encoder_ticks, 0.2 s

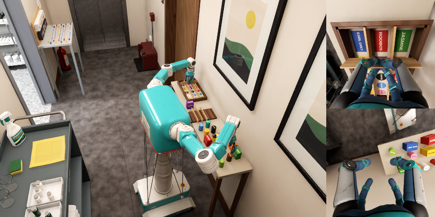R joints 82 116 -59 133 120 -95 15, 263 -411 1129, 0 -1 -100, 91 41 0, 59, tips 0 -36 123, 36 0 123, 0 36 123, -36 0 123. L joints 56 67 -47 45 -97 91 26, 497 605 919, -5 -3 -100, 79 62 -6, 2, tips 0 7 121, 8 0 122, 0 -8 122, -8 0 122. Torso joints 461. Base. Camera -431 -1201 2276, 26 72 -65, 94 -34 -1
2986,3372,1377,3559,3414,970,2217,59,0,-36,123,36,0,123,0,36,123,-36,0,123,2685,2806,1508,2565,940,3087,2346,2,0,7,121,8,0,122,0,-8,122,-8,0,122,461,0,0,2048

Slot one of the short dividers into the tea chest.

2986,3370,1377,3558,3414,969,2218,60,0,-36,122,37,0,123,0,37,123,-37,0,123,2690,2799,1505,2549,937,3084,2323,0,0,-16,102,-28,-1,86,1,28,87,27,-1,89,461,0,0,2048
